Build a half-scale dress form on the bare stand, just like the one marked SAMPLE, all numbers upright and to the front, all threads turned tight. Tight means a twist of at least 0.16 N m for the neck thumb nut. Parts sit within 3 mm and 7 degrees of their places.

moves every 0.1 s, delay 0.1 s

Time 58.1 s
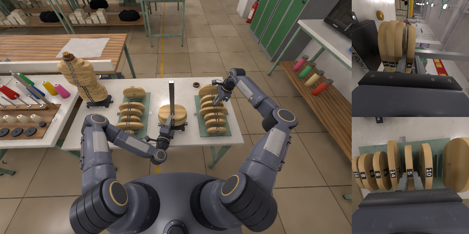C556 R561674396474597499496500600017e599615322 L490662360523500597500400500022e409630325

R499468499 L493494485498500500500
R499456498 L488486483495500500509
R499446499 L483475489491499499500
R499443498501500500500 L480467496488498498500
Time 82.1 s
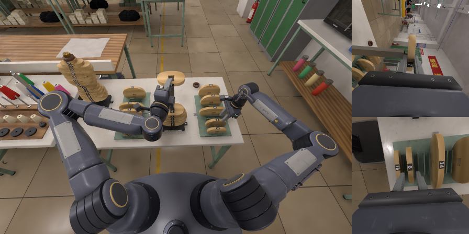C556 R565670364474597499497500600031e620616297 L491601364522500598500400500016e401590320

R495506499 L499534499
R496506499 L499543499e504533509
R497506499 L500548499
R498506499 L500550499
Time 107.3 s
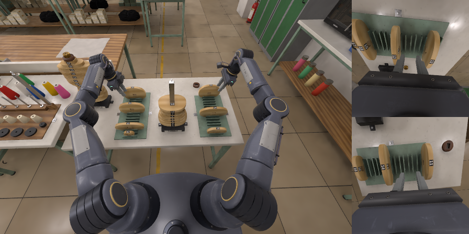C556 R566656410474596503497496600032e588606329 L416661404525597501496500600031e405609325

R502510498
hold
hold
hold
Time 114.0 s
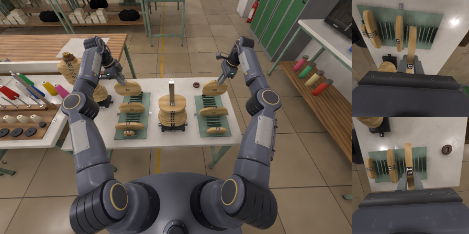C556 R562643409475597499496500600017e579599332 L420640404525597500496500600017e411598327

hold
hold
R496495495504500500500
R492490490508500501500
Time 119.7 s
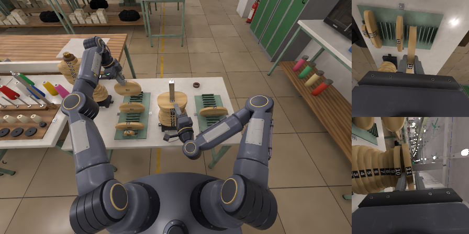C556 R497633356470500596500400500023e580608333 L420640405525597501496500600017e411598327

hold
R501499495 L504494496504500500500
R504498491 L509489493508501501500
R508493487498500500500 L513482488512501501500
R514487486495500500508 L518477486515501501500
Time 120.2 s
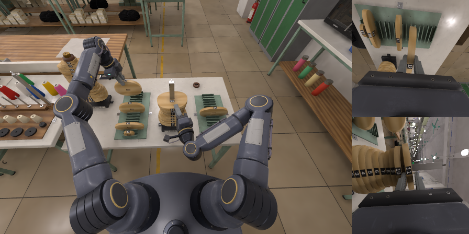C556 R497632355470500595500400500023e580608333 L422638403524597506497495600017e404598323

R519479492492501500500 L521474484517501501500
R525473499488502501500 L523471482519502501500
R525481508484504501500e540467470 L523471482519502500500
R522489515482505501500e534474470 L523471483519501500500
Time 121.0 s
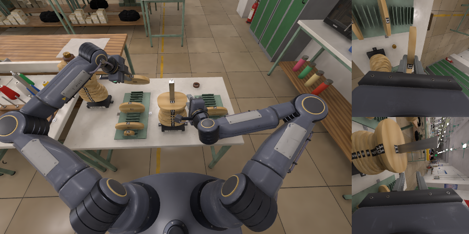C556 R513622360479537590503408538031e602589316 L439616391521582553502445584017e381590300

R518496518481506501500e508488486 L523470481520502501500e493492485
R518496517481506501500e505491491 L523470482520502501500e495491486
R520499517481505501500e505496493 L523469482520501502500e497490488
R523505516481504501500e507503494 L523468481520501502500e499490491
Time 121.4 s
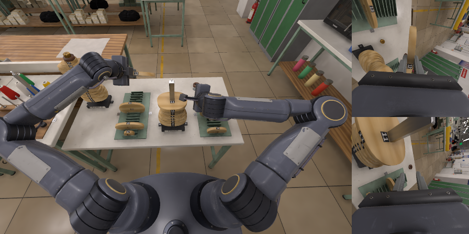C556 R520620368486560579509422562031e605584310 L449604384522564574505424565017e377586293

R530517515481501501500e512513492 L525470480519501501500e500491495
R535528513481497502500e517522491 L528475479519501500500e502494500
R539536513481495502500e518528490 L534486477519501500500e507498511
R540538513481494502500e514529493 L540498475518500499500e513503524
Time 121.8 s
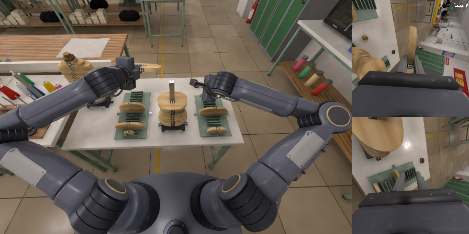C556 R532627375486580559511442581031e610588307 L459592376522541588507409541017e378582291

R540538512481494502500e509528497 L544506474518500497500e522507536
R540537512482494503500e505527501 L546508473518500496500e532508545
R540537511482494503500e500525505 L543508474516500496500e540508547
R540536511482493502500e495523511 L537507476514500497500e543507543
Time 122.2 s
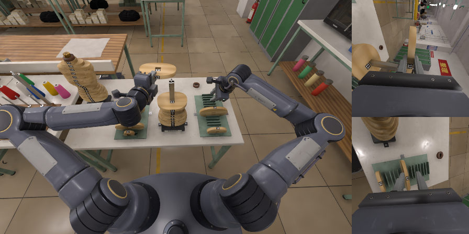C556 R549643381479592533505467594031e615600305 L477594365522516596504401516017e386584305

R535536510482494501500 L527505482510500498500
R528536507484496501500 L516502489506500498500
R518532503488497501500 L506501494
R508523500493499500500 L501500497
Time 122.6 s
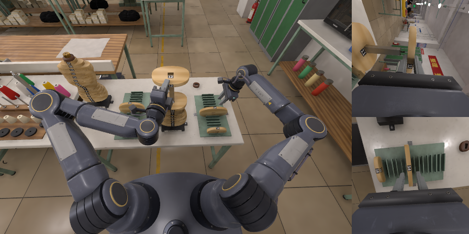C556 R563659385474596507498493600031e611609310 L489596358523501597500400501017e400586318

R501513499496500499500
hold
hold
hold
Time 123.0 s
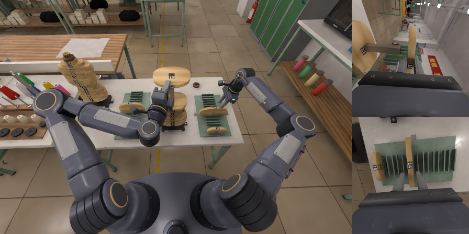C556 R566666386474597499497500600031e609612313 L490596357523500597500400500017e402586319

L499499499501500500500
hold
hold
R499498499
hold
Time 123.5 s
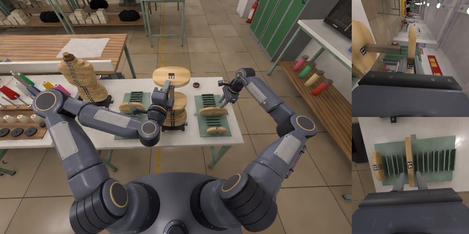C556 R566666386474597499497500600031e609612313 L490596357523500597500400500017e401586319

hold
hold
L499503499
L499507500
L498511500
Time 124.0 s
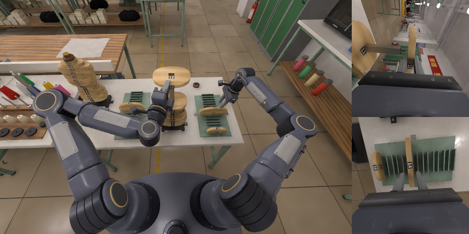C556 R566666386474597499497500600031e609612313 L490597358523500597500400500017e401587319

L498515500
L499521500
L500528499
L499538499e505529510
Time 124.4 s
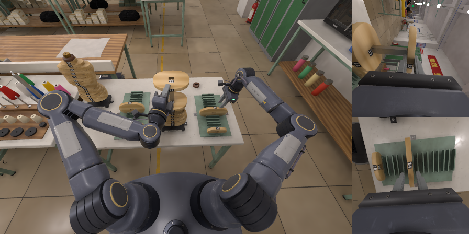C556 R566666386474597499497500600031e609612313 L489603358523500597500400500017e402591321

L499545499
L499545499
L500538499
R499499499 L500524499
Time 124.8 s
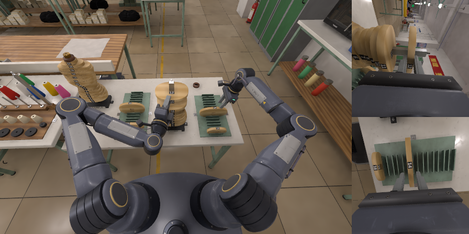C556 R566666386474597499497500600031e609612313 L489621358523499597500400499017e404604325

L499513499499500500510
L499505499500500500506
hold
L500499499500500500500
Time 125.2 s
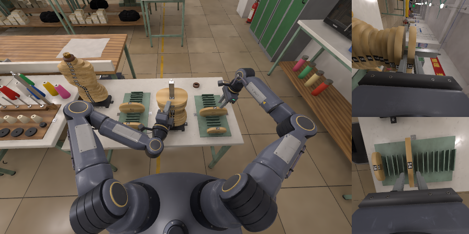C556 R565666386474597499497500600031e609612313 L489629358523500597500400500017e405608326

hold
hold
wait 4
L499499500
hold
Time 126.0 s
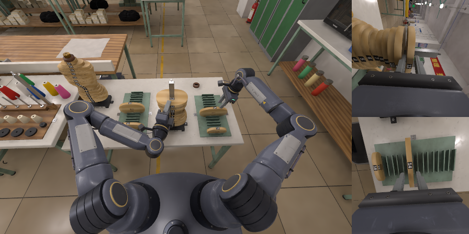C556 R565666386474597499497500600031e609612313 L489629358523500597500400500022e405608326

hold
L498499496
L496498491
L490493486498500500500
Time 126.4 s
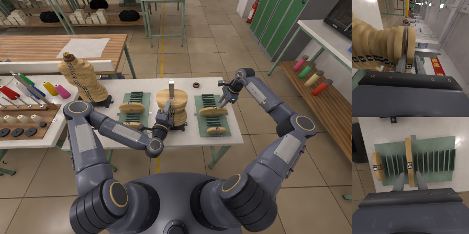C556 R565666386474597499497500600031e609612313 L489629358523500597500400500023e405608325

L483486485494499500508
L476478493490498499500
L471474503486497498500e460467466
L470481514482496499500
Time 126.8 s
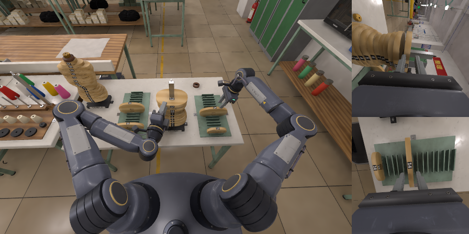C556 R565666385474597499497500600031e609612313 L483624354522508597500400508023e398602321

L474489521481495499500
R500500500 L476492525481493498500
L477493525481493498500e488483479
L477493525481493499500e492486484
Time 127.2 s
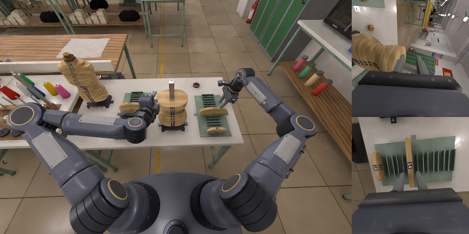C556 R566666386474597499497500600031e609612313 L472618362515533593496406534031e386589307

L477493524482493499500e497487489
L478492523482493498500e501488494
L477493523481493498500e503491499
L475499521481495498500e502497501
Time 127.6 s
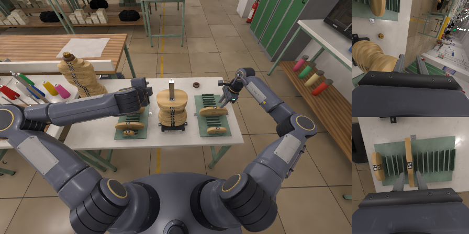C556 R566666386474597499497500600031e609612313 L462615373506557582489419558031e384583301

L473507519481497498500e499505502
L469521516482501497500e494516501
L465532513482504496500e489524498
L461540511481505496500e489529499
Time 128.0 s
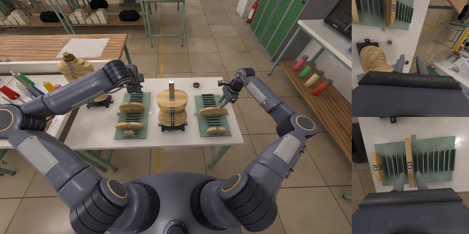C556 R565666386474597499497500600031e609612313 L451618381506577563484438577031e383585301

L461541511481506496500e493530503
L462541511482506496500e496529505
L462541510482506496500e501527509
L462540509482506496500e507524515
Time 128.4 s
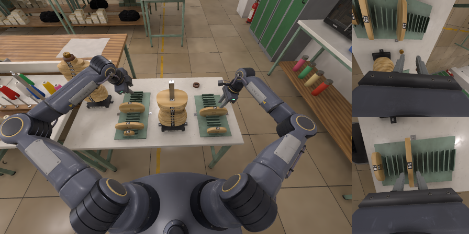C556 R566666386474597499497500600031e609612313 L435635387515591539488462592031e380597302

L463539510482506496500e512525519
L468539508483505496500e516522521
L476537504485504497500
L485531502489502499500
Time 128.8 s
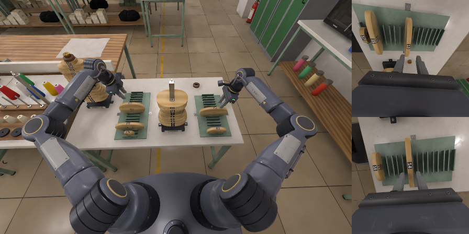C556 R566666386474597499497500600031e609612313 L421652391524596513494488599031e384607308

L495521500493501500500
L499511499
hold
hold
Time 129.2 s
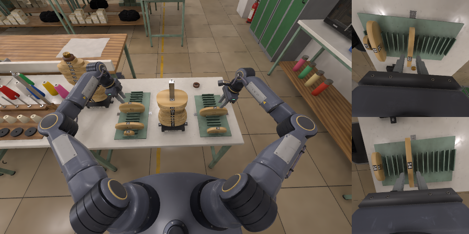C556 R566666385474597499497500600031e609612313 L417662391526597501497500600031e388611313

hold
L503504499
L507510499
L510517499
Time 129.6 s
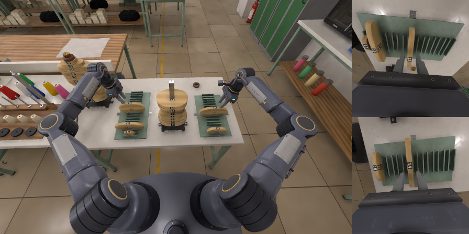C556 R566666386474597499497500600031e609612313 L417663391526597501497500600031e388611313

L510520499
L507518499
L504512499
L501505499
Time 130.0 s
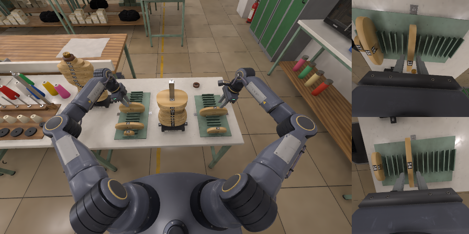C556 R566666386474597499497500600031e609612313 L421671391526597501497500600031e389615314

hold
L500500499
L500499499500500500469
L500499499
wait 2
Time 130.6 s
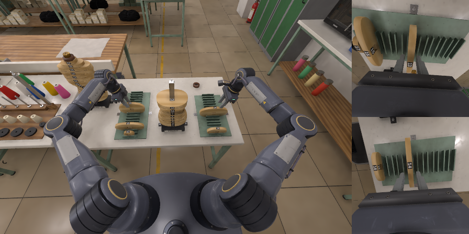C556 R566666386474597499497500600031e609612313 L421672391525597501497500600031e389616314

hold
hold
hold
hold
L500493499
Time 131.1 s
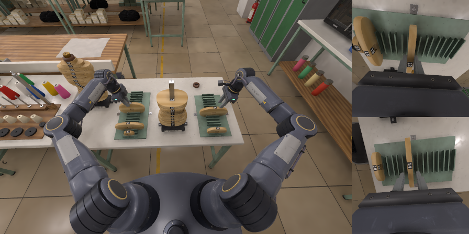C556 R566666386474597499497500600031e609612313 L421672391525597501497500600017e389616314

L500484499
L501469499
L501457499
L503451498503500500500
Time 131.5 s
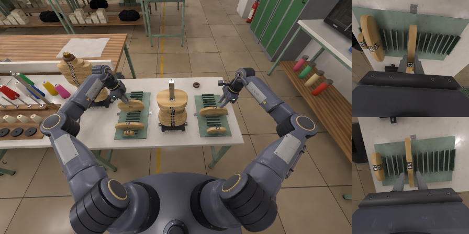C556 R566666386474597499497500600031e609612313 L421664391525597501497500600016e389612314

L506450497506500500500
L512456495511499499500e488485487
L518461493516499499500
L521466492518500499500
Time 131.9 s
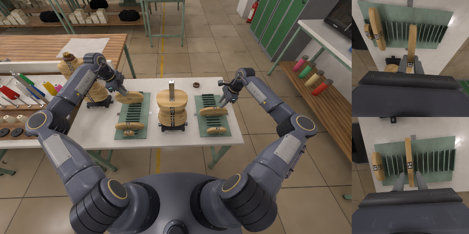C556 R566666386474597499497500600031e609612313 L425644390525596513496488599016e386603311

L523466491519500498500
L523466491520500498500
L522466491520500498500
L522464491520500499500e490492483
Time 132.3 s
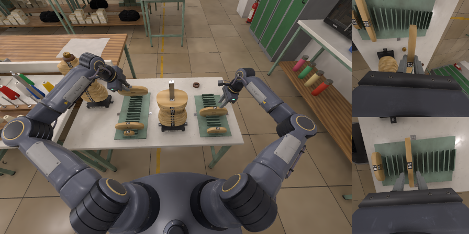C556 R566666386474597499497500600031e609612313 L434631387527588539495461592016e379599301

L522465491520499499500e492495486
L523465491520499499500
L522464491520500499500
L522464491520500499500
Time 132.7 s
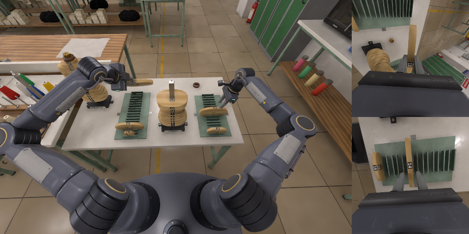C556 R566666386474597499497500600031e609612313 L444616384527573563494436577016e375595294

L522464490520500498500
L522464490520500498500e500495496
L522465489520500499500e501498500
L526469487520499500500e504496505
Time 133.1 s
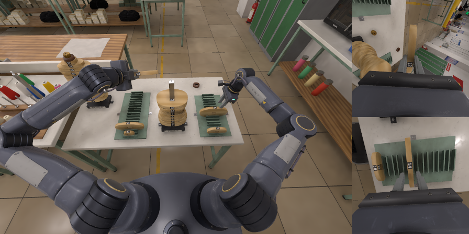C556 R566666386474597499497500600031e609612313 L453601380528551581492417555016e374591290

L529476485519499501500e507496511
L536487480519499502500e512499520
L542498476518499503500e519502531
L547504473519499504500e529503542
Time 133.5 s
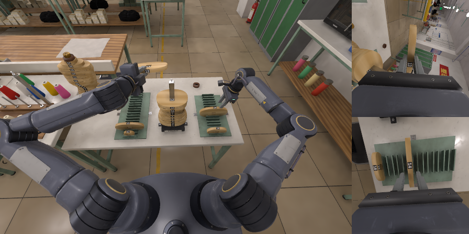C556 R566666386474597499497500600031e609612313 L466593373526528593493405530016e377590294

L546504472518499504500e540499546
L542504474516499503500e543498544
L535503478513499503500e544498538
L524502484509499502500
